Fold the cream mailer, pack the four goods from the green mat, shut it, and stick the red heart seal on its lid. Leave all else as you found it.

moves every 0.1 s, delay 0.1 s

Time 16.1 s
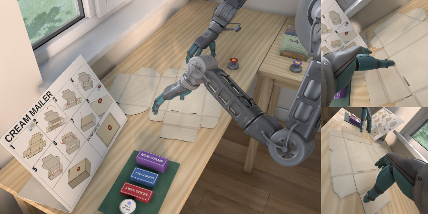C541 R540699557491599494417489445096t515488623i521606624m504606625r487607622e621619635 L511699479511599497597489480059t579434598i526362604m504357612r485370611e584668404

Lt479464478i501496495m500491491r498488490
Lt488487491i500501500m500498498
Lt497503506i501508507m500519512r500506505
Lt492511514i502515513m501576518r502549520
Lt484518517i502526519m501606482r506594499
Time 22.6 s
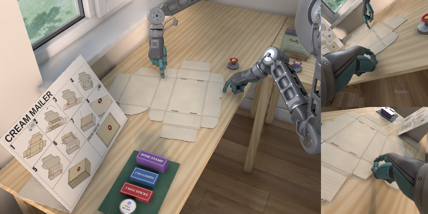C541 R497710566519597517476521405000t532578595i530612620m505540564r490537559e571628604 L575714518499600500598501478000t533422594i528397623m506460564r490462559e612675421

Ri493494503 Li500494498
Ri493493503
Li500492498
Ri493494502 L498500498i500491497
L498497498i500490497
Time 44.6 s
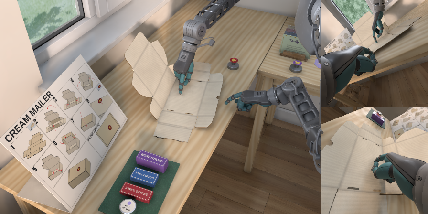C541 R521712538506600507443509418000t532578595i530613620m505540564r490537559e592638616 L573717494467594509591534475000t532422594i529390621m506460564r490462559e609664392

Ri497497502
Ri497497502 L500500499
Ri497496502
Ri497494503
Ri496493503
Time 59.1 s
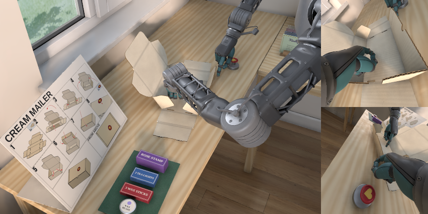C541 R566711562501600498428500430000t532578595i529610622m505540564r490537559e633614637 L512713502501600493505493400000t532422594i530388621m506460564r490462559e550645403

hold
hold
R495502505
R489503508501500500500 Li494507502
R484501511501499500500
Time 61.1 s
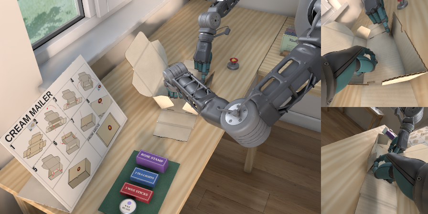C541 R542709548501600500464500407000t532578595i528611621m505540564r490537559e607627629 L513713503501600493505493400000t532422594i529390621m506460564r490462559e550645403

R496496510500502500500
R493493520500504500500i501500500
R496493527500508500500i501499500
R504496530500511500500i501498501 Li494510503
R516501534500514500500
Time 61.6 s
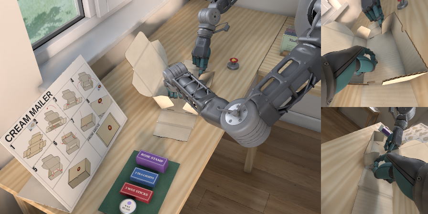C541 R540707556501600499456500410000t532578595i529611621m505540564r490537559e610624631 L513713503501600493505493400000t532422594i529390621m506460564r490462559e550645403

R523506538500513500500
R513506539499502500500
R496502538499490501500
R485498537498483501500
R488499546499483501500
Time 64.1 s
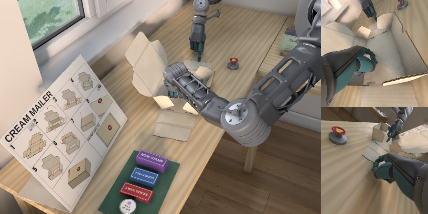C541 R540714597501600498472498404000t532578595i528604623m505540564r490537559e618620634 L513713503501600493505493400000t532422594i529391622m506460564r490462559e550645403

R500500495i500510497
R500499495500500501500i500511496
R499498496497500501500 Li495506502
R500499497494500502500
R500500497492500503500i501512496
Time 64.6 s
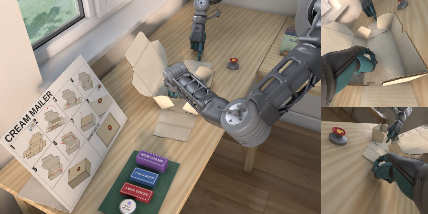C541 R540713597499600495473495404000t532578595i528604623m505540564r490537559e619620635 L513713503501600493505493400000t532422594i529391621m506460564r490462559e550645403

R500500497490501503500i501512495
R499500496489501503500i501513495
R499500495488500504500i502515494 Li496506502
R499500494488500504500i502516494
R499500493489500503500i502517493
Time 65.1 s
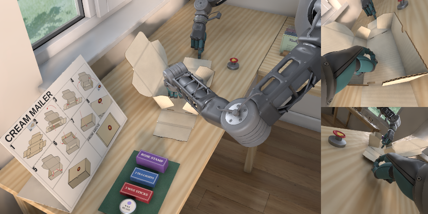C541 R540713597494597478473477406000t532578595i528606622m505540564r490537559e620622634 L513713503501600493505493400000t532422594i529391621m506460564r490462559e550645403

R500499491491500502500
R500493487491500502500i501515493 Li496505502
R500486483490500503500
R500479484488500504500i501507496e504496502 Li496506503
R500477482487500504500i501504498e505500501
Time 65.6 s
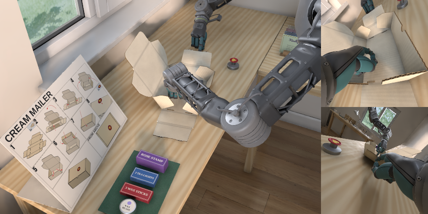C541 R540707590489590458475457413000t532578595i529621616m505540564r490537559e621625633 L513713502501600493505493400000t532422594i529389621m506460564r490462559e550645403

R497479475485500504500i501502499e506511496
R495483468483500505500i501499501e505520492 Li495506502
R493486464484500504500i501499501e503524489 Li495505502
R490488462488500503500i501498501e502526487
R489491461494500502500i500496502e501524487 Li495506502
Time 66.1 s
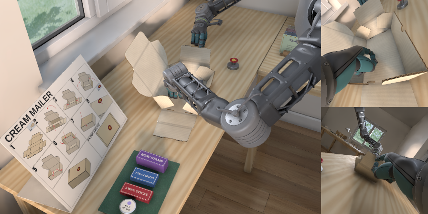C541 R536698573483575436479434428000t532578595i530620617m505540564r490537559e623634629 L513713502501600493505493400000t532422594i529389621m506460564r490462559e550645403

R488494461i500495502e499521487 Li495506502
R489498465501501500500
R491502470503501499500i499496502 Li495507502
R495503482503500499500i499495502
Ri499494503 Li495508502
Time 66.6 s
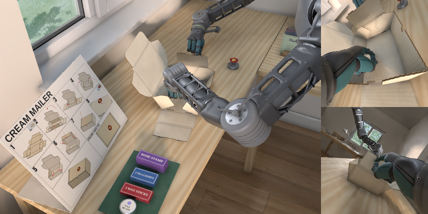C541 R531697556483576437479435427000t532578595i530615619m505540564r490537559e621641625 L513713502501600493505493400000t532422594i529389621m506460564r490462559e550645403

R500501500i499493503 Li495509503
Ri499493502
Ri499496501
Ri499497501
R501501500 Li495509503
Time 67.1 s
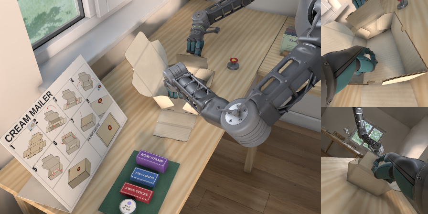C541 R531697556483576437479435427000t532578595i529607622m505540564r490537559e621641624 L513713503501600493505493400000t532422594i529389621m506460564r490462559e550645403

R500502499i499500500
R500502499i500501500 Li495509503
Ri500501499
Ri500501499
Ri501502499
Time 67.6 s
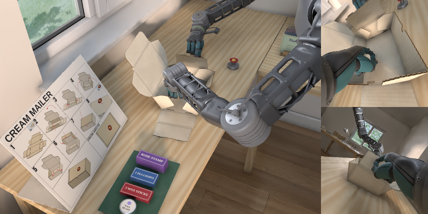C541 R531697556483576437479435427000t532578595i528607622m505540564r490537559e620641624 L513713503501600493505493400000t532422594i529390621m506460564r490462559e550645403

Ri501501500 Li495509504
R503500506i501502500 Li495510504
R506500519498500501500
R510502532i500502499e513501501 Li495509503
R513504540500500500500e513496504
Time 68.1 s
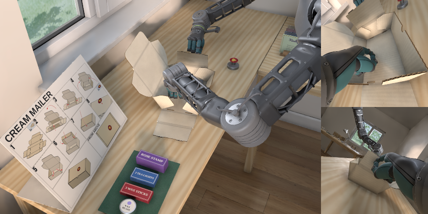C541 R533697561482575436479434428000t532578595i529609622m505540564r490537559e622641625 L513713503501600493505493400000t532422594i529390622m506460564r490462559e550645403

R514506543504500498500 L501509497
R513507544509500497500i500501500 L501501501
R511509539512500496500 L502489501495497500500
R508510532514500496500 L505472498497493500500
R504509522513500496500i500499500 L509456493500490501500i501499499e500485480
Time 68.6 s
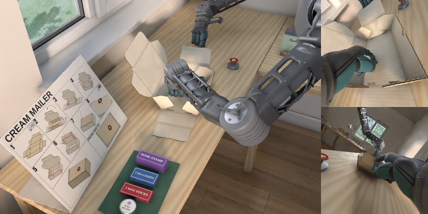C541 R539701583485583446476444420000t532578595i529611621m505540564r490537559e627636629 L514710503502600491508490401000t532422594i524397624m506460564r490462559e550644404

R502505511 L512448490503487501500i504494498e503483474
L511456491503489500500i504493497e504486478
L507477495502494500500i503495498
hold
hold
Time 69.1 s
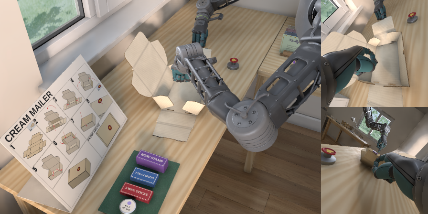C541 R540703587488588454475452416000t532578595i529610621m505540564r490537559e627632630 L518691500502600495524494403000t532422594i528391621m506460564r490462559e551638394

hold
hold
hold
R499500499 L499501501
hold
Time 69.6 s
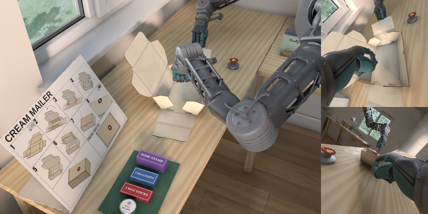C541 R540703587488588454475453416000t532578595i529610621m505540564r490537559e627632630 L518691500502600494524494403000t532422594i529391621m506460564r490462559e551638394

hold
hold
hold
Rt500494506i498500501
Rt498474523i494499502m500501503r500501501
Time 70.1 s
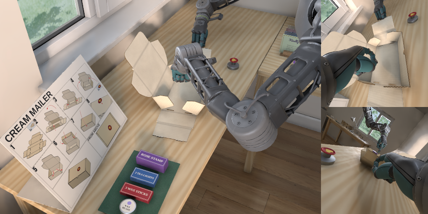C541 R540703587488588454475452416000t532578595i529610621m505540564r490537559e627632630 L518691500502600494524494403000t532422594i529391621m506460564r490462559e551638394

Rt491445531i491497502m501502507r500501503
Rt485423522i491496502m501501507r500502506
Rt486434507i493497501m501503507r500502506
Rt490460497i495498500
Rt495483496m500502503
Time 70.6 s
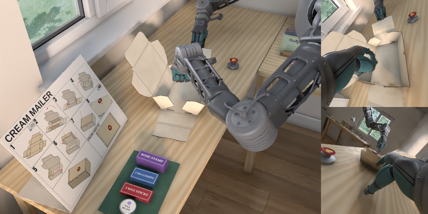C541 R540703587488588454475452416066t517494625i516606624m507543573r490540565e627632630 L518691500502600494524494403000t532422594i529391621m506460564r490462559e551638394

Rt498494498
hold
hold
hold
hold
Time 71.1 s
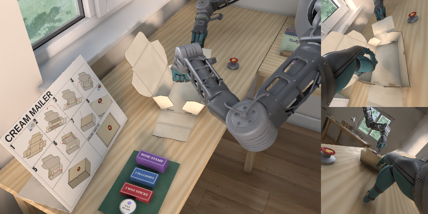C541 R540703587488588454475452416072t515488623i515605623m506544574r490540566e627632630 L518691500502600494524494403000t532422594i529391621m506460564r490462559e551638394

Lt500507508i498500500
Lt498527524i494501502m500499503r500500501
Lt490564532i490503502m501499505r500499504
Lt487575522i490504502m501498508r500498506
Lt487556508i493504501r500498506
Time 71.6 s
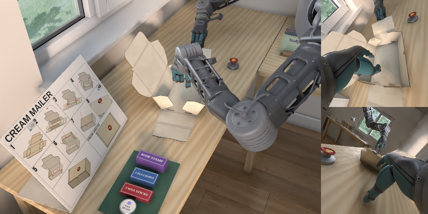C541 R540703587488588454475452416072t515488623i515605623m506544574r490540566e627632630 L518691500502600494524494403022t528462624i521392623m506459568r490461561e551638394

Lt490535496i496502500m500498505
Lt494517496i498501500
Lt497510497
Lm500499501
hold
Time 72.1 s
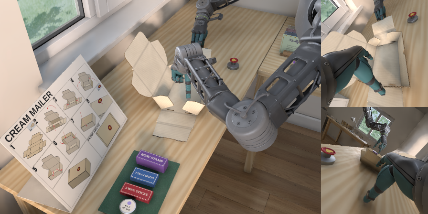C541 R540703587488588454475452416072t515488623i515605623m506544574r490540566e627632630 L518691500502600494524494403072t515512623i515394624m506457574r490460566e551638394

hold
hold
hold
hold
hold
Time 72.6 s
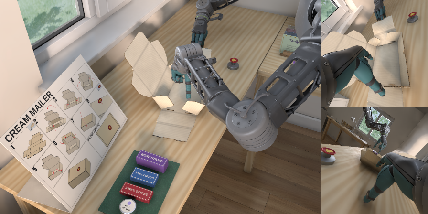C541 R540703587488588454475452416072t515488623i515605623m506544574r490540566e627632630 L518691500502600494524494403072t515513623i515394624m506456575r490460566e551638394

hold
hold
hold
hold
hold
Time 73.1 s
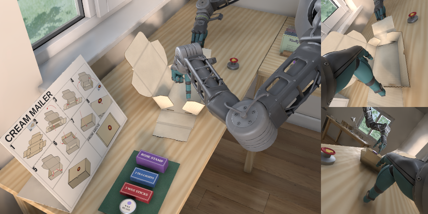C541 R540703587488588454475452416072t515488623i515605623m506544574r490540566e627632630 L518691500502600494524494403072t515513623i515394624m506456575r490460566e551638394

hold
hold
hold
R500499498t500516502i500483502 L497498497507494493500t500497501i500503501
R501499497t500517502 L495496494515487486500
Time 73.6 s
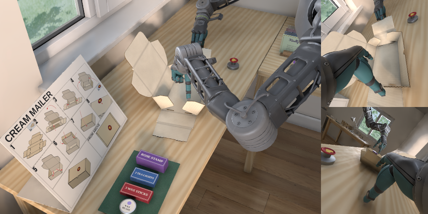C541 R540703587488588454475452416071t515488623i515605623m506544574r490540566e627632630 L518691500503600495524495403072t515513623i515395624m506456575r490460566e551638394

R501499495499500500500t500514501i500491501 L493496491518484482500i500502501
R501499495t500503499i500496500 L494497491518485482500
R501498496499500501500t500500499i500496500 L494498493518484483500
R501498497t500506500i500490500m500500498r500500499 L495499493519484483500
R502498496t500501500i500500501m499500500r500500501 L496501492519484483500
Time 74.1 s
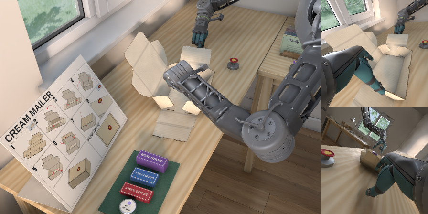C541 R540702584487587453476451416045t515505624i515586625m506544574r490540566e628632630 L515689497531588535554514417068t515510624i515397625m506456575r490460566e561640384

R501499496499500500500i500503500 L496502492518484483500
R501499496m500500501r500500501 L495503493518484482500
R501498496499500500500 L496504494519485482500
R501498496 L497506494519485483500
R501498497499500501500 L498507493518484483500
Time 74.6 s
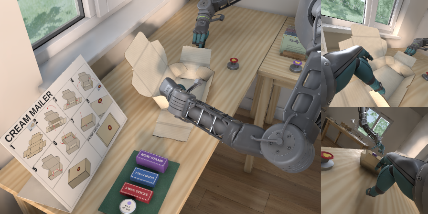C541 R541701582487587452475450417047t515505624i515589625m506544574r490540566e628632631 L514690495539559571580517442068t515510624i515397625m506456575r490460566e573647382

L498508493518484483500
L498509494518484482500
R500500500 L498511495518484482500
L498511496517485484500
L499508497511491490500
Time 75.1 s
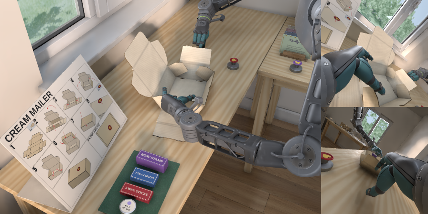C541 R541701582486586451476449417047t515505624i515589625m506544574r490540566e629632631 L512693493529525592595505469068t515510624i515397625m506456575r490460566e586657386

hold
hold
hold
L501500500500500500500
hold
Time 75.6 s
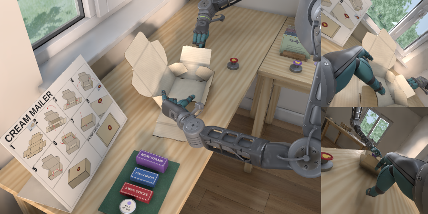C541 R541701582486586451476449417047t515505624i515589625m506544574r490540566e629632631 L512693492525517595597501474068t515510624i515397625m506456575r490460566e592661389

R500500501
hold
hold
hold
L500505501500499500500
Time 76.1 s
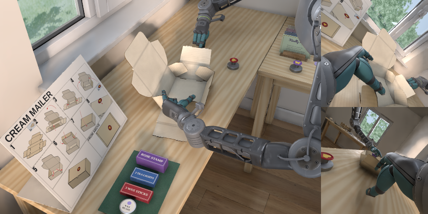C541 R541701582486586451476449417047t515505624i515589625m506544574r490540566e629632631 L512693492525517595597501474068t515510624i515397625m506456575r490460566e592661389

L500510502
L500513502
L500513501
L500512500e499502503
L501513499e499501502
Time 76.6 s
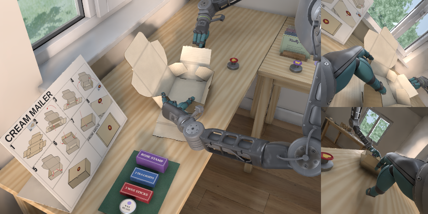C541 R541701582486586451476449417047t515505624i515589625m506544574r490540566e629632631 L511697493524516596597502475068t518509624i518397625m506456575r490460566e593663392

Lt495500500e501501501
L504509500t492501499i495501499
Lt490502499i493501500
Lt489503499
Lt487503498i492501499
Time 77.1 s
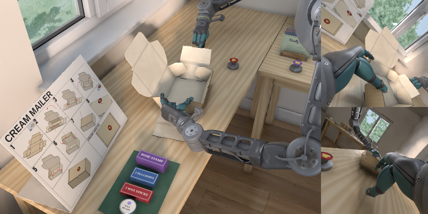C541 R540701582486586451476449417047t515505624i515589625m506544574r490540566e629632631 L511698493524516596597502475066t521507625i519396625m506456575r490460566e593663393

Lt490497499i494509501
L505509501t493489500i496516501
L506510502498500499500t494488500i497515501
L506510503t495490500i497512500
R501499500 L505509503t495491499i496510499
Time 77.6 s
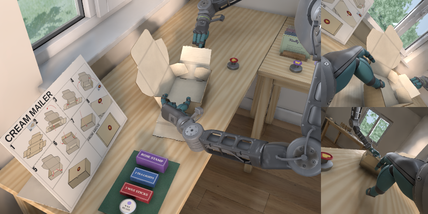C541 R540701582486586451476449417047t515505624i515589625m506544574r490540566e629632631 L511699493524517596597503476045t520494625i519412626m506456575r490460566e593664393

R500496495497500501500 L505509503499500499500t495490499i496510499
R498494490494500502500 Lt496490499i496511499
R497493487492500502500 L504509502498500499500t496491500i496509500
R496493486492500502500e497506497 L503509502t497493500i497502500
R496493486493500502500 L502508502499500500500t497499500i498499500
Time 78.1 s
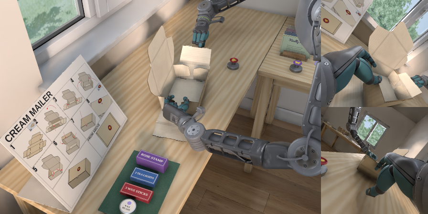C541 R539698576484580443477441423047t515505624i515589625m506544574r490540566e628635629 L512700494523519596597504476017t518477624i517435625m506456575r490460566e593664393

R496494486493500502500 L502507503t497502500i498497501
R496494485493500502500 L502508503499500499500t498493498i499505499m500500498r500500499
R495495485494500502500e501515490 L502508502t498484496i500512496m500500497r500500497
R495495484494500502500e502516489 L502508501498500500500t498486497i500508497m500500497
R496496485495501502500e502516489 Lt498495499i499498500m500500497r500500497
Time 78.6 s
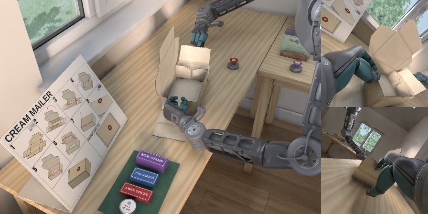C541 R537695568481573434480431430047t515505624i515589625m506544574r490540566e628641625 L513702495523520595597504476000t518463621i518448621m506456572r490460564e594665394

R495496485495500501500e501516489 L501505501t498504502i498491503m500500497r500500497
R495496485495500501500 L500505500t498507502i498488504m500500497
R497497490 L500506499499500500500t498508502i498487504m500500497r500500497
R499499496 L501507499t497509502i498487503r500499498
L501508500499500500500t496509502r500499500
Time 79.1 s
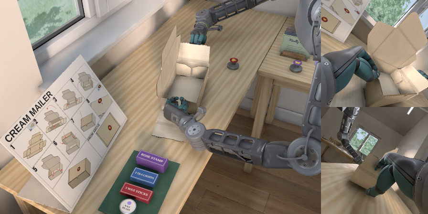C541 R535693562480568430481427435046t515505624i515587625m506544574r490540566e628646622 L513702495523520595597506476000t520464622i518446622m507456568r490459560e594665395

Ri500503500 L501509500499500500500t495509502i497487503m500500502r500500502
L501510498t495509502r500500503
L501511498498500500500t494509502i497486503m500500503
Lm500500503r500500502
Ri499503500 Lt494510502
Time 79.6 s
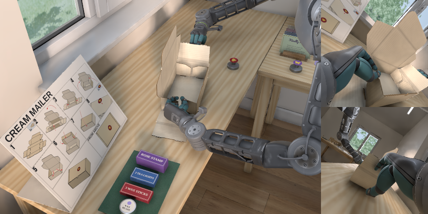C541 R535693563480568430481427435046t515505624i515588626m506544574r490540566e628646622 L513702495522521595597507476000t521465622i518446622m507456570r490459562e594665395

Lr500501502
Lm500500501
hold
Ri500503499 L502511501m500500501
Ri500504499 L503511503
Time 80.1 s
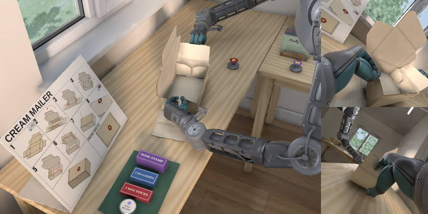C541 R535693563480568430481427435046t515505624i515588626m506544574r490540566e628646622 L513702496522521595597507476000t522465623i518446622m507456572r490460564e594665395

Lr500500501
L501510500
R500499499499500500500
Li497487503
hold
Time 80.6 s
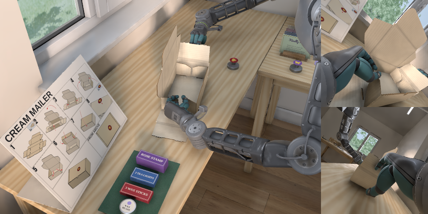C541 R535693562480568429481426435047t515505624i515589625m506544574r490540566e628646622 L513702497523521595597508475002t522467623i518444622m507456573r490460565e594666396

L500510497499500499500
L500508497500499503500
L500506497502499508500
Ri499502500 L500504497502500510500
L500503497502500509500
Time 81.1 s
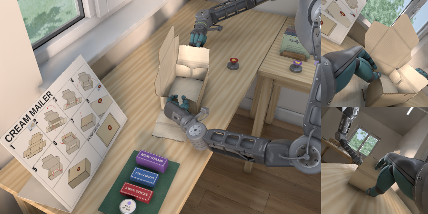C541 R535693562480567429481426435048t515505624i515591625m506544574r490540566e628646622 L513702497520521596595518476006t521468623i517438624m507456573r490460565e597668400

Ri500500501
hold
Ri500499500
Ri500499500
R500501497t500506500i500497500
